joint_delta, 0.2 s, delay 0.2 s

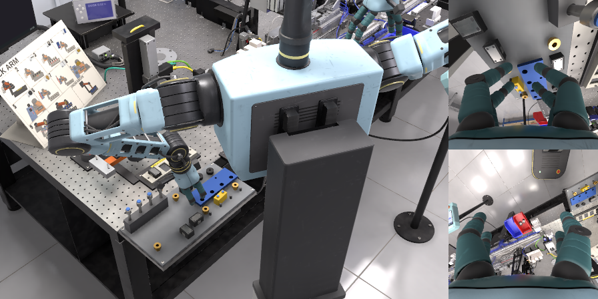R joints 36 120 -11 130 -53 95 120, 290 -347 496, 0 0 -100, 0 100 0, 112, tips 19 -66 131, 19 66 131, -19 66 131, -19 -66 131. L joints 50 63 -108 123 -143 46 90, 275 175 68, 9 -23 -97, 98 20 5, 33, tips 19 24 131, 19 -24 131, -19 -23 131, -19 23 131. Torso joints 923. Base. Camera -758 396 1180, 71 -22 -67, -30 -95 0

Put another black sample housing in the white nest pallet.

R496499503499499500500500 L382536516536318466762501i500500500m500500500r500500500 B500500500
